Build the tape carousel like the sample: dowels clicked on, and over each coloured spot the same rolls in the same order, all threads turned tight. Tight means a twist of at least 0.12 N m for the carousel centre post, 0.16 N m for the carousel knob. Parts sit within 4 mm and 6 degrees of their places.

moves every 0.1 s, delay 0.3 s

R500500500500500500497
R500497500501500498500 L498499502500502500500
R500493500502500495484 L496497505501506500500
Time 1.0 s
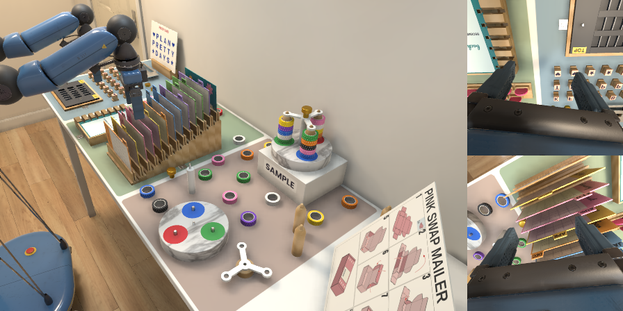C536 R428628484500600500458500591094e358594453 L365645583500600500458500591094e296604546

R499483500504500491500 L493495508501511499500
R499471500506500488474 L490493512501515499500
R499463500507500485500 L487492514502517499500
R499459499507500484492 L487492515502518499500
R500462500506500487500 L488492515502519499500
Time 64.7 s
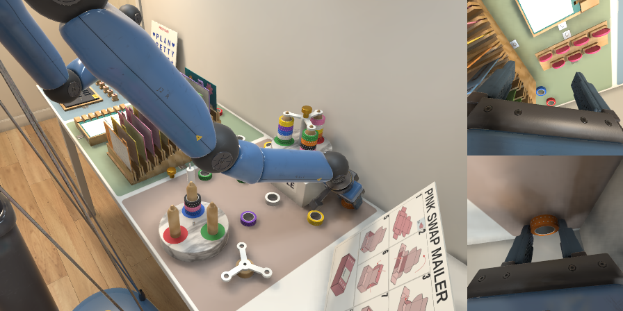C536 R585677439545581538436500577043e490598391 L420635547504600508497492600094e382606477

R489450498
R478452497
R467460496
R458472495
R451482493
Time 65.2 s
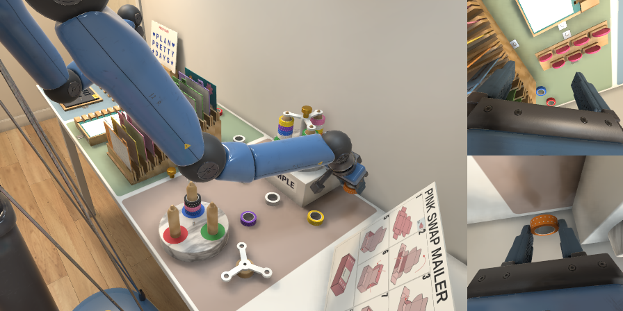C536 R582656439546581538436500577043e479604387 L420635547504600508497492600094e382606477

R447490493
R446495493
R446497492
R446497493
R446497493
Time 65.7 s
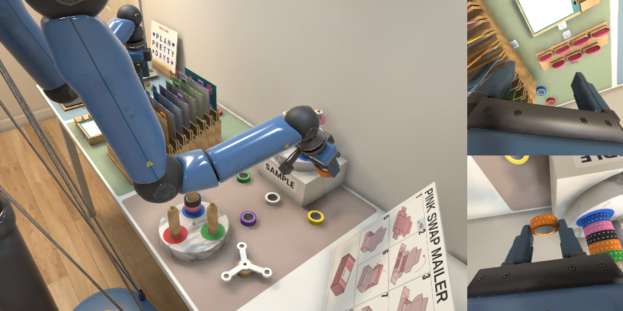C536 R557644435546581537436500577043e456611379 L420635547504600508497492600094e382606477

R446497493
R446497492
R446496492
R447496492
R446497493
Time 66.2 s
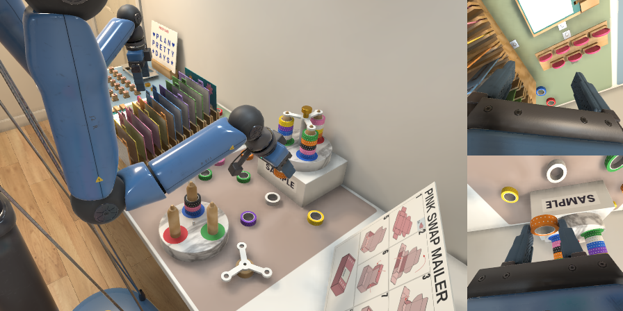C536 R527642431546581537436500577043e432610365 L420635547504600508497492600094e382606477

R446497493
R447497493
R452498493
R457499494500500501500
R463502495
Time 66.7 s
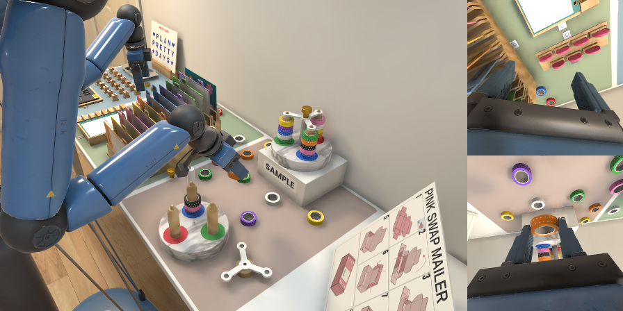C536 R497640427546581537436500577043e420602340 L420635547504600508497492600094e382606477

R468508496
R477508497
R490504499
hold
hold
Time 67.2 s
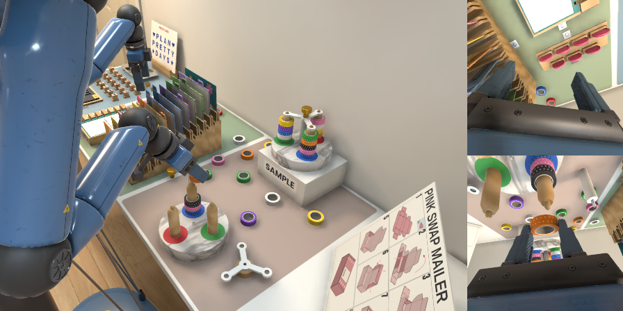C536 R475641424545581537436500577043e439595322 L420635547504600508497492600094e382606477

R499500500
hold
R500500500
R500503500
R500510500
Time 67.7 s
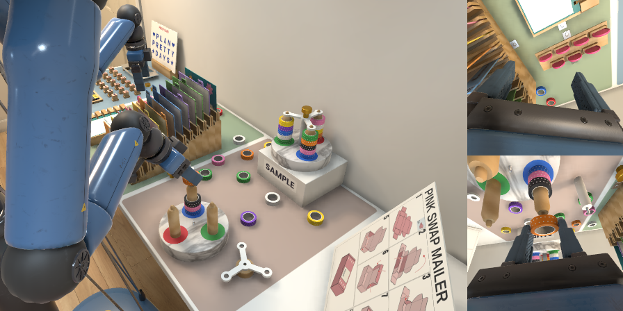C536 R474642424545581537436500577043e439595322 L420635547504600508497492600094e382606477

R500515500
R499517500
R499520499
R500522500
R500519500
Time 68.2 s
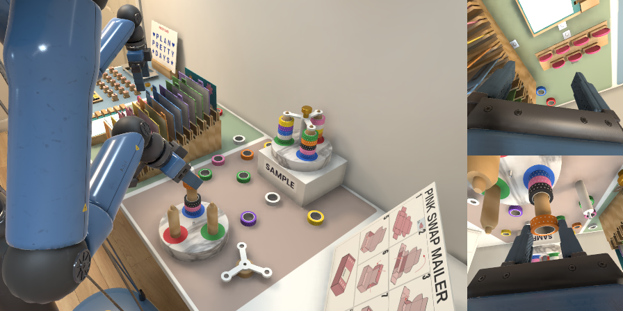C536 R474647424545581537436500577043e440595322 L420635547504600508497492600094e382606477

R500512500
R500506500500500500511
R500502500
hold
hold
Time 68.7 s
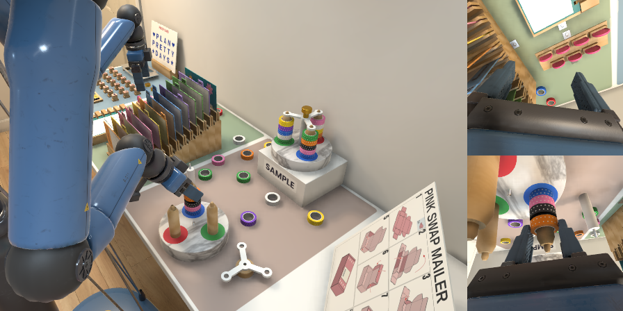C536 R474656424545581537436500577043e440596323 L420635547504600508497492600094e382606477

hold
hold
hold
hold
R500484502
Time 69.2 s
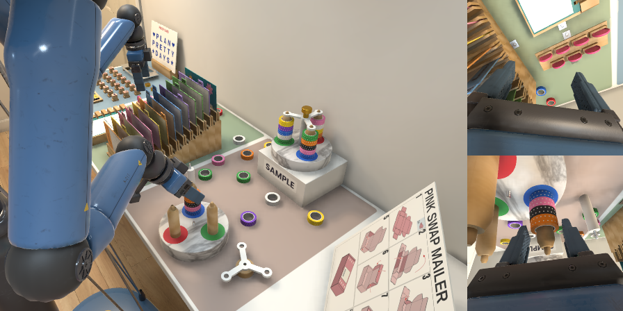C536 R474657424545581537436500577054e440596323 L420635547504600508497492600094e382606477

R500468506
R502467516499501501500
R504475526498502503503
R503487528495504508500
R502499525492505512505
R502507526492506513500
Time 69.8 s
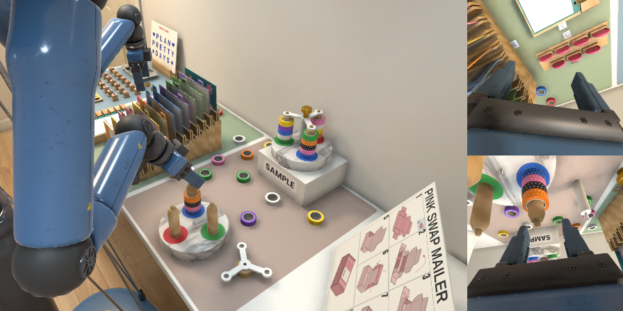C536 R475644430544582536437499578054e439600330 L420635547504600508497492600094e382606477

R502511530492506513503
R502514534491506513500
R503516536491506513500
R502517534492507514500
R501516529492507514504
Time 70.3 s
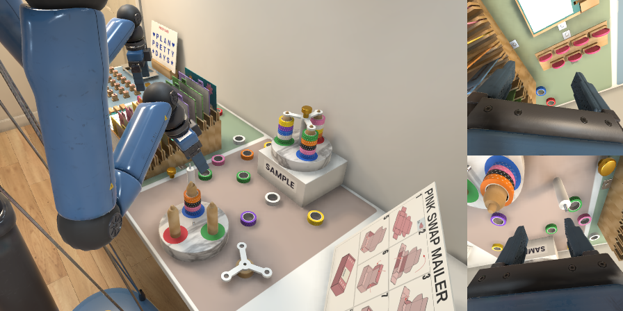C536 R476648447525595518447498585062e441611361 L420635547504600508497492600094e382606477

R501517525492506513500
R501519523493505511500
R501524522496503507500
R502530520
R502532514
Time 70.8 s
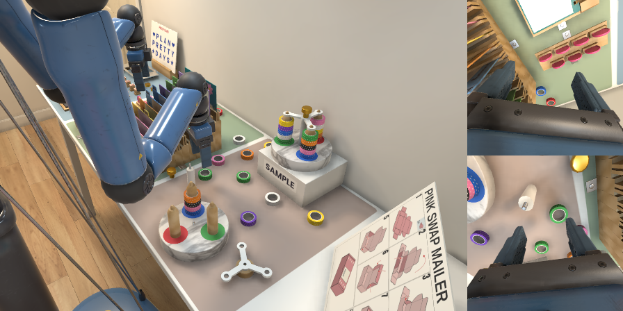C536 R477658463502600501457500590066e449611387 L420635547504600508497492600094e382606477

R501529508
R500517503
R500505500
hold
hold
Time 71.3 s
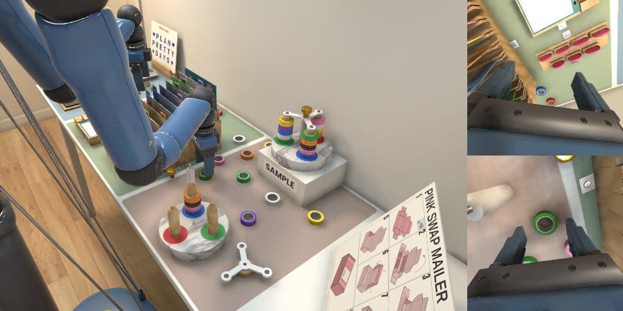C536 R478673470500600500458500591066e452609394 L420635547504600508497492600094e382606477

R500508500500500500493
R500516500500500500490
R501513500
R501507500
R500503500
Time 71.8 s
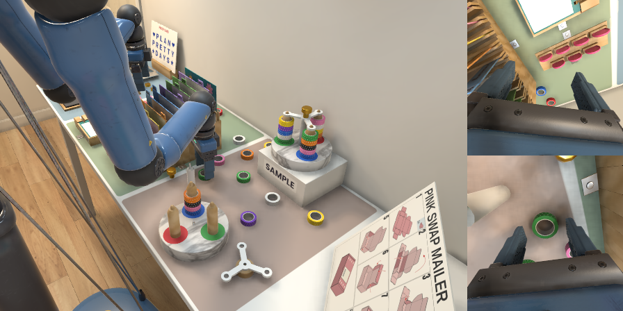C536 R478676469500600500458500591066e452609394 L420635547504600508497492600094e382606477

hold
hold
R500500500500500500483
hold
R500500500
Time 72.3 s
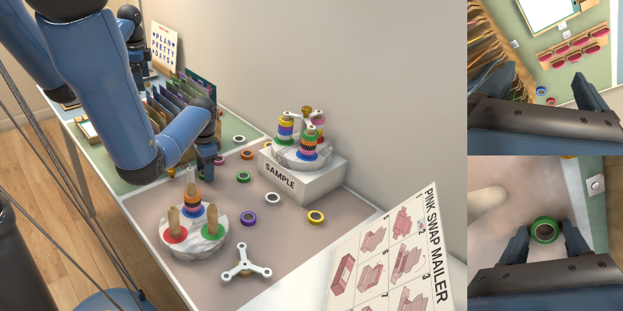C536 R478678469500600500458500591056e452609394 L420635547504600508497492600094e382606477

hold
R500500500500500500496
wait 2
R500487500
R500472499
R500461499
R499454497
R498455487
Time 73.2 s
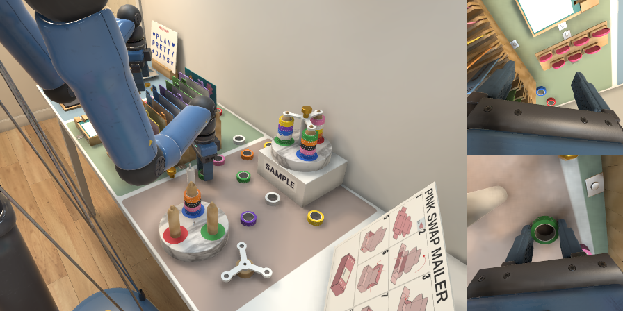C536 R478674470500600500458500591043e452609394 L420635547504600508497492600094e382606477

R497461474
R496471462
R495481455
R495486452500500500500
R495486451501500499500
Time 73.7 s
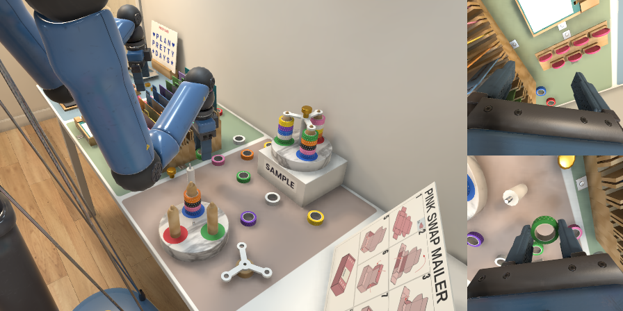C536 R477652462500600501458499591043e449611386 L420635547504600508497492600094e382606477

R495487451502500499500
R495488453502500499500
R495492458500500499500
R496498466
R498503480498500501500
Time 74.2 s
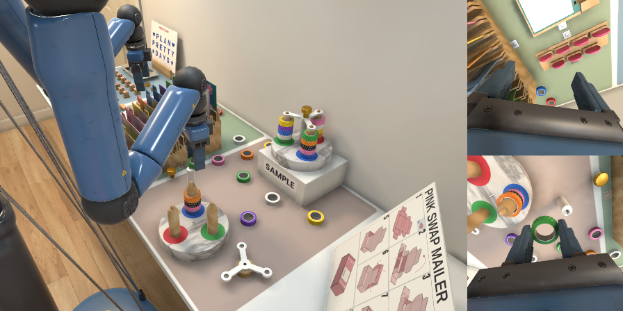C536 R475643435501600504458497591043e439611363 L420635547504600508497492600094e382606477

R500505492497500501500
R501504498
hold
hold
hold
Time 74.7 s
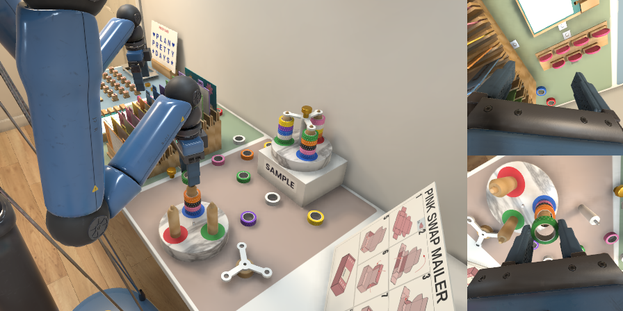C536 R473643423501600501458499591043e435609356 L420635547504600508497492600094e382606477

R499508500499500501500
R499516500
R500520500
R500521500
R500516500
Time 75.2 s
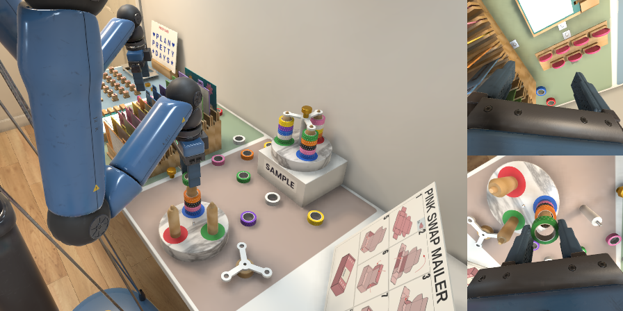C536 R473646423500600500458500591043e434609356 L420635547504600508497492600094e382606477

R500508500500500500512
R499503499
R500501500
hold
hold
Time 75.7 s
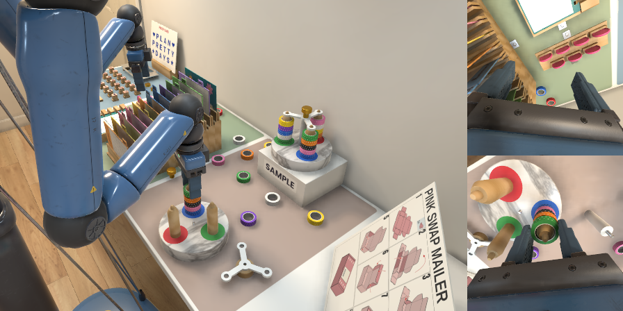C536 R473654423500600500458500591043e434609355 L420635547504600508497492600094e382606477

hold
R502485503
R505473507
R514481517501498498503
R522496527502495496504
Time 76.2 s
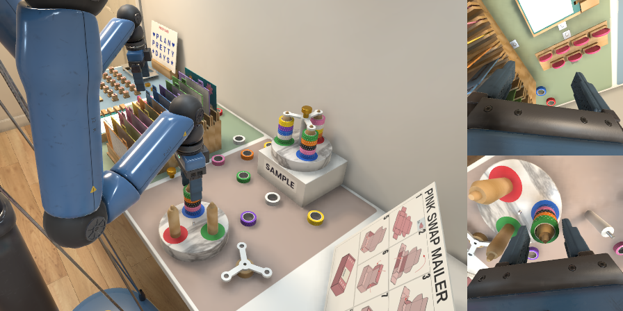C536 R474652424500600500458500591055e434609356 L420635547504600508497492600094e382606477

R528508534503493496500
R531515538503493495507
R532518539503493495500
R532518539503493495500
R532518539503494495500
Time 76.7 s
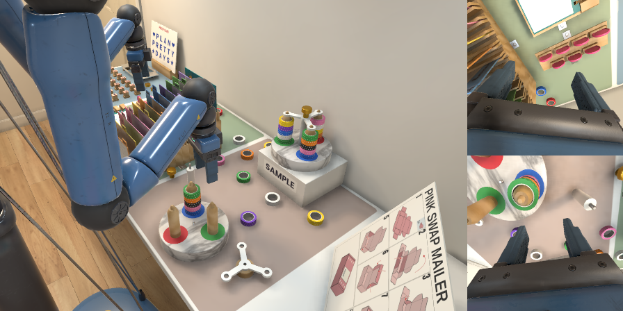C536 R486651439506600504450500587062e442612370 L420635547504600508497492600094e382606477

R531518539504494495505
R530520538504493495500
R527522534503493495500
R519526523502495497500
R510527513
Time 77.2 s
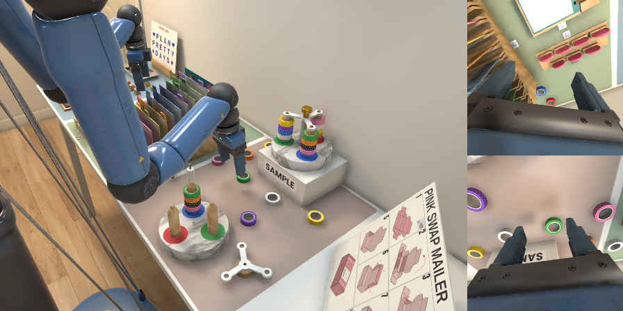C536 R503661460514599511440500580067e453611387 L420635547504600508497492600094e382606477

R504517505501500499500
hold
R499500499
hold
R499502500500500500493
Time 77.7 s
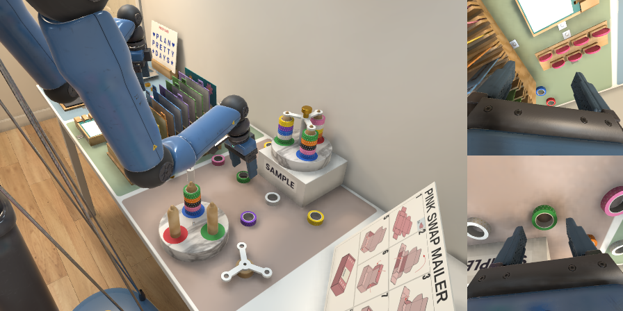C536 R509671467516598513436500577067e456609392 L420635547504600508497492600094e382606477

R500509500
R500515500500500500490
R500512500
R499507500
hold
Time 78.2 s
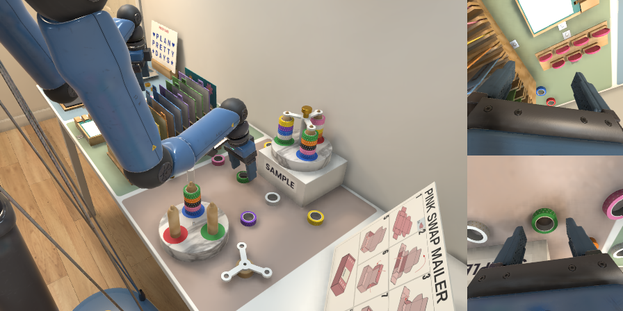C536 R509675467516598513436500577067e457609392 L420635547504600508497492600094e382606477

R500500500
R500500500500500500482
hold
hold
hold
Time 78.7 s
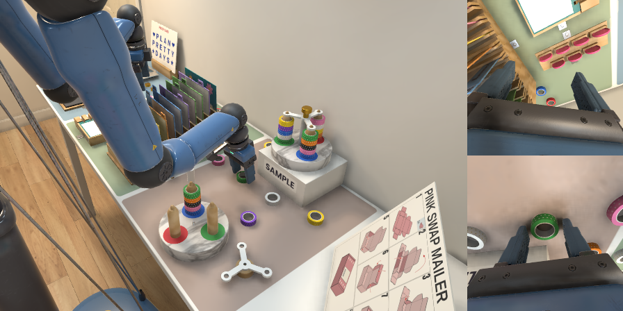C536 R509677467516598513436500577043e457609393 L420635547504600508497492600094e382606477

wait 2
R497493489
R493485478
R489479468
R487475462
R486473459
R486473459
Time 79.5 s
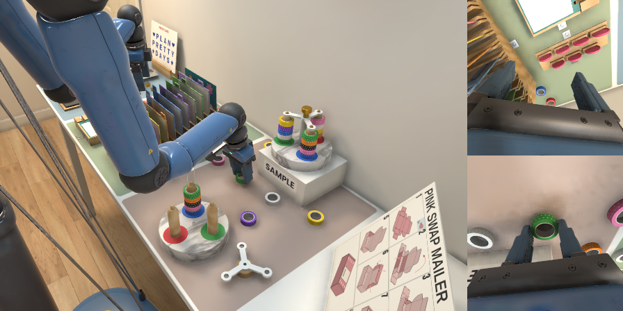C536 R507673461516598513436500577043e452611385 L420635547504600508497492600094e382606477

R486473459
R486473460
R487473460
R487474459
R486474459
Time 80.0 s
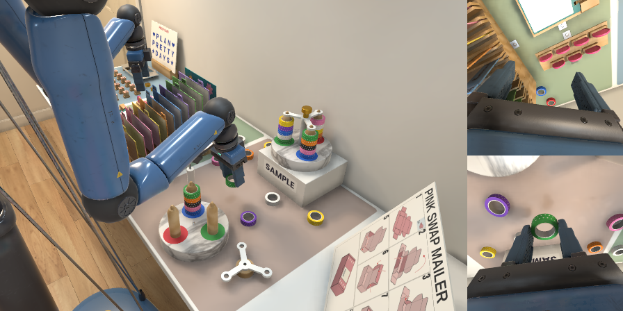C536 R499658438516598514436500577043e439611367 L420635547504600508497492600094e382606477

R486474459
R486477459
R487483461
R490496470
R494507481
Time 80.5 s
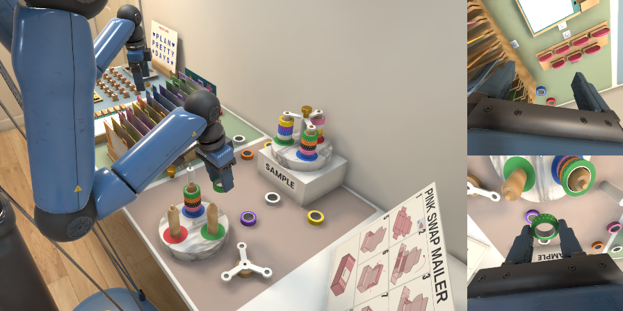C536 R491643416516598514436500577043e424607355 L420635547504600508497492600094e382606477

R498507491500500500500
R500503498
hold
R500500500
R500501500
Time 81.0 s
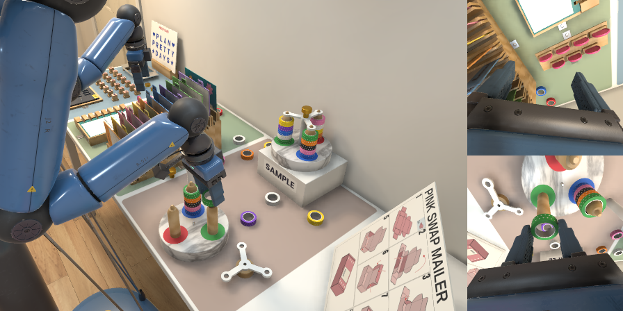C536 R487642404516598513436500577043e414604353 L420635547504600508497492600094e382606477

R500507500
R500515500
R500520499
R500524499
R500529500
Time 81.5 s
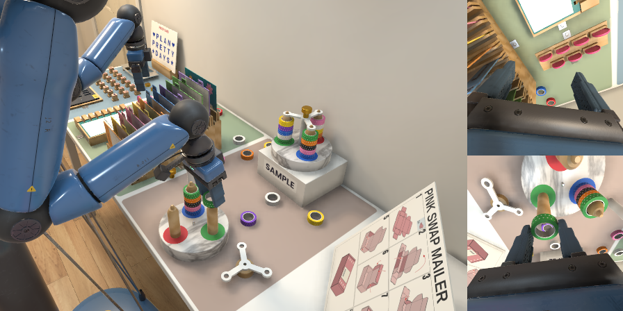C536 R488645405516598513436500577043e413603353 L420635547504600508497492600094e382606477

R500533500
R500531500
R500527500
R500518500
R500509500500500500511
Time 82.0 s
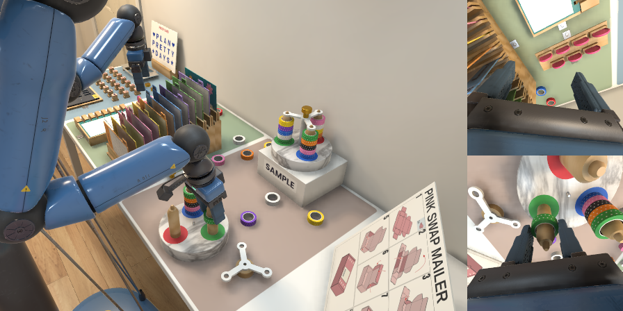C536 R488660404516598513436500577043e412603352 L420635547504600508497492600094e382606477

R500503500
hold
hold
hold
hold
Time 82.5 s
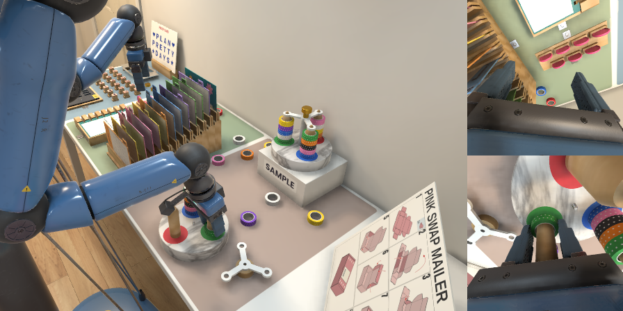C536 R488667405516598513436500577043e412603352 L420635547504600508497492600094e382606477

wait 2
R507491506
R515483514500500500504
R526487524
R535496531500500500506
R539503534
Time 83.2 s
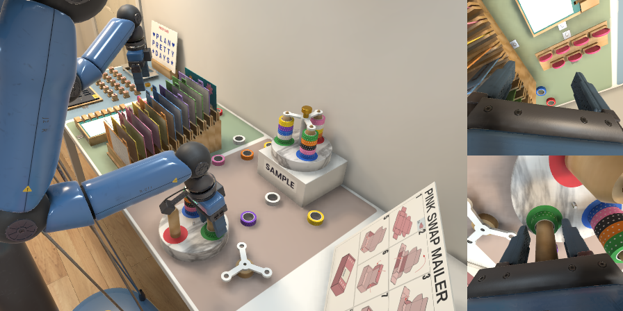C536 R490665406516598513436500577054e416605354 L420635547504600508497492600094e382606477

R539506535500500500508
R538507534
R537507533500500500503
R536508533
R535510532
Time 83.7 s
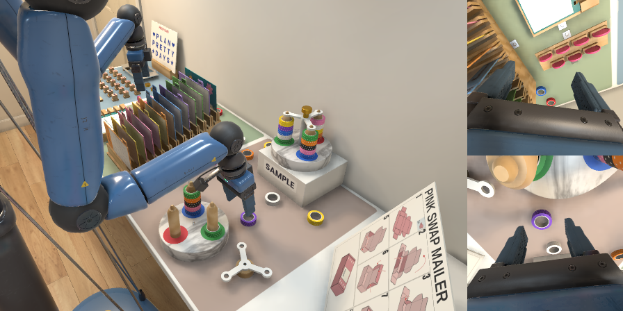C536 R509665424516598513436500577063e439611369 L420635547504600508497492600094e382606477

R529513526
R521514519
R511508509
R503502502
hold
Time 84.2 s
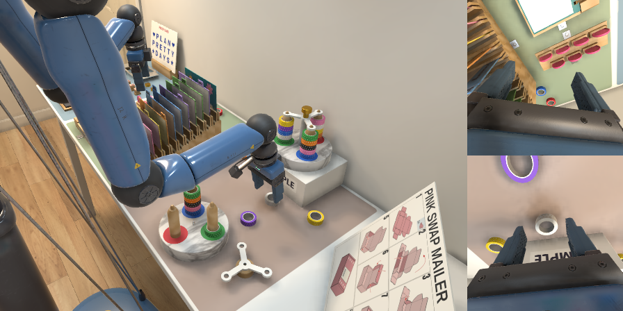C536 R528671440516598513436500577066e457610384 L420635547504600508497492600094e382606477

hold
hold
hold
R500508500500500500493
R500515500500500500490
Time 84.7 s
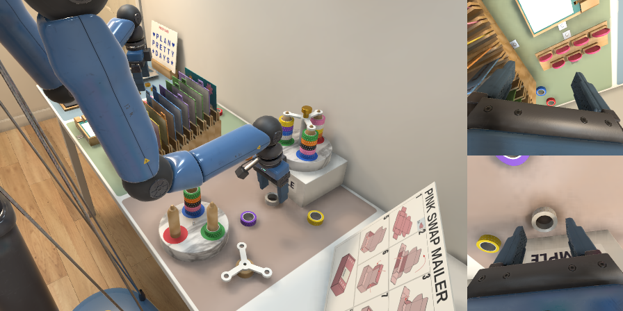C536 R529672442516598513436500577066e458610384 L420635547504600508497492600094e382606477

R500513500
R500507500
hold
hold
R500500500500500500483
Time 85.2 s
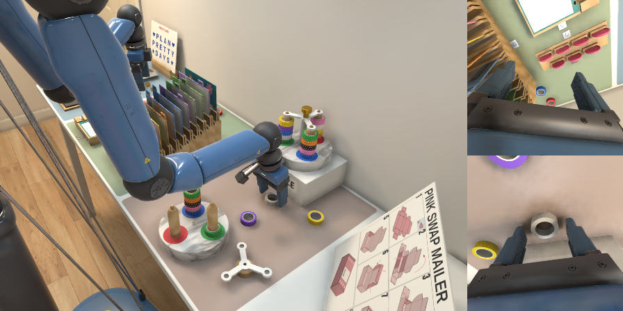C536 R529677442516598513436500577058e458610385 L420635547504600508497492600094e382606477

hold
hold
hold
R500501500500500500495
hold
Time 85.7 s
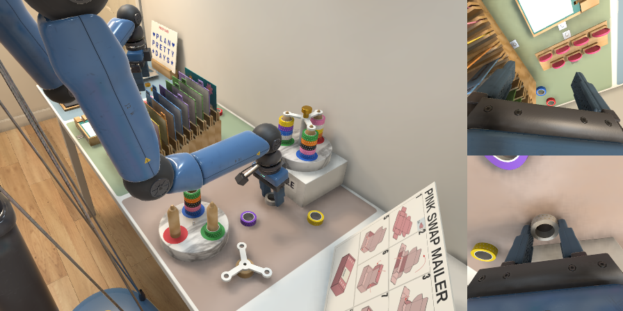C536 R529678442516598513436500577043e458610385 L420635547504600508497492600094e382606477

hold
R491492492
R481482483
R474474476
R470469472
R467467471
R467467471
R468467471
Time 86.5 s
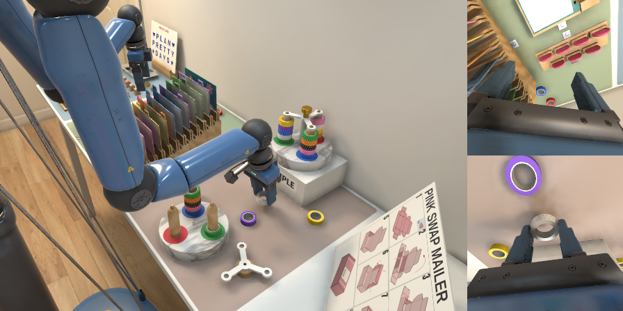C536 R519667432516598513436500577043e446612375 L420635547504600508497492600094e382606477

R468468472
R468468471
R468468471
R468471472
R470477473
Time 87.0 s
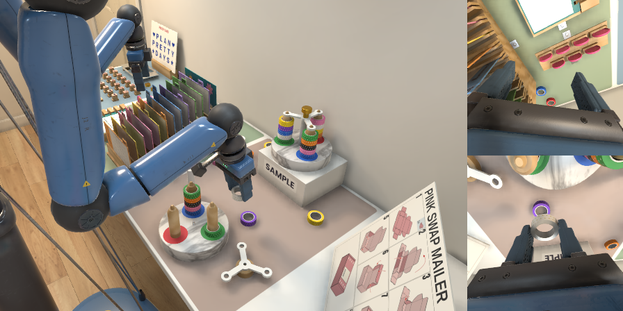C536 R501649417516598513436500577043e429610362 L420635547504600508497492600094e382606477

R479494480
R488510489
R495510496
R499504499
hold
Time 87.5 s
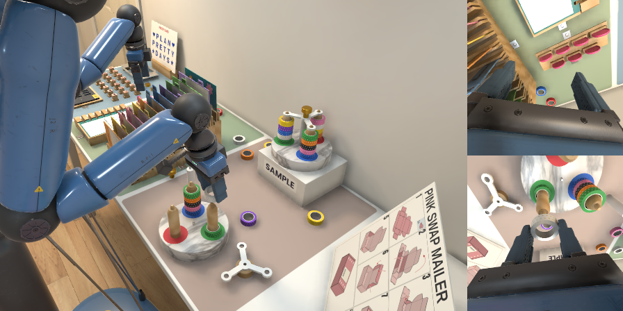C536 R488642405516598513436500577043e415604354 L420635547504600508497492600094e382606477

hold
R500509500
R500519499
R500527499
R500533500
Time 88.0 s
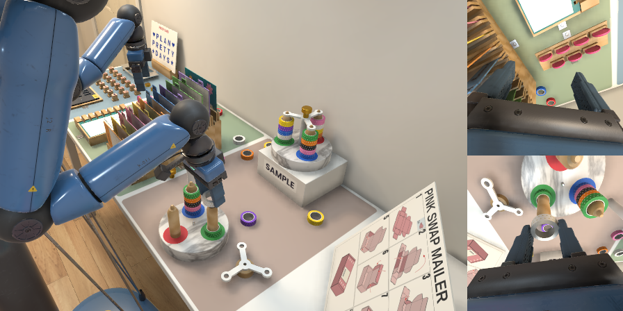C536 R488645405516598513436500577043e414604353 L420635547504600508497492600094e382606477

R500535500
R500532500
R500522500
R500510500500500500511
R500503500
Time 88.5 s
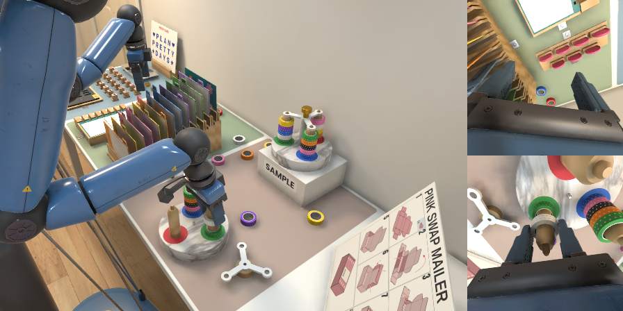C536 R488662405516598513436500577043e412603352 L420635547504600508497492600094e382606477

R500501500
hold
hold
hold
hold
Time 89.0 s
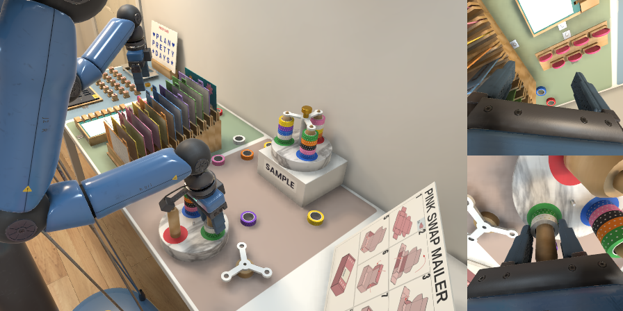C536 R488665405516598513436500577054e413603352 L420635547504600508497492600094e382606477

hold
R500485500
R500469500
R504459500
R509457501501502500500
R512467502501509499500
R513481502501515498500
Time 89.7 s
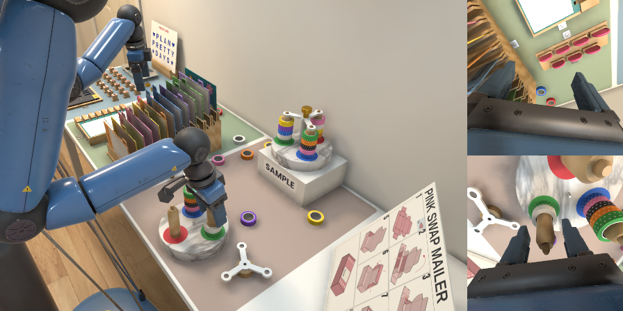C536 R489654405516598513436500577054e413603353 L420635547504600508497492600094e382606477

R515489501502518498500
R517490501502518498503
R518491501502518498500
R519492502502518498500
R519492502502518498500
